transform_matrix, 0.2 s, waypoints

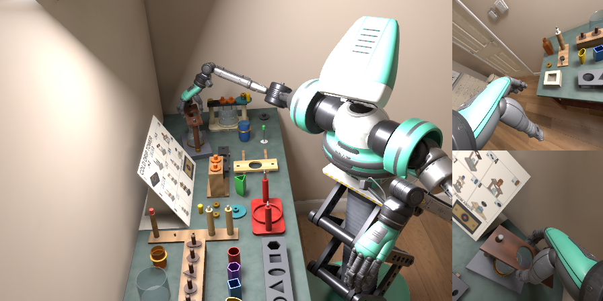R 211 -803 186, -2 2 -100, 90 -44 -3, 61, tips 15 8 124, 23 84 125, 6 84 125, -10 43 56, -22 42 51. L 471 370 309, 0 0 -100, -100 0 0, 96, tips 15 12 123, 21 -106 124, 4 -106 125, -12 -107 122, -28 -104 102. Base. Camera 1195 871 1226, -48 -69 -54, -79 60 -8
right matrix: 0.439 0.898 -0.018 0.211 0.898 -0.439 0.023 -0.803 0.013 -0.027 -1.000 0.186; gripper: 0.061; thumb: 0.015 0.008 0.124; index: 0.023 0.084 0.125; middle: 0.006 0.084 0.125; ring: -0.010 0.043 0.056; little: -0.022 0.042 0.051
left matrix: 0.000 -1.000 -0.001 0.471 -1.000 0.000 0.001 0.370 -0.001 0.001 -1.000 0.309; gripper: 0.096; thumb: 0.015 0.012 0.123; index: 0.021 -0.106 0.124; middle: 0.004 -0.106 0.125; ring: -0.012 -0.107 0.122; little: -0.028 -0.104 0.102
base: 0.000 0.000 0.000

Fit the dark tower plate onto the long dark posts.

right matrix: 0.439 0.898 -0.019 0.210 0.898 -0.439 0.024 -0.803 0.013 -0.027 -1.000 0.180; gripper: 0.046; thumb: 0.016 0.030 0.122; index: 0.023 0.074 0.124; middle: 0.006 0.072 0.123; little: -0.021 0.041 0.051
left matrix: 0.000 -1.000 -0.001 0.471 -1.000 0.000 0.000 0.371 0.000 0.001 -1.000 0.309
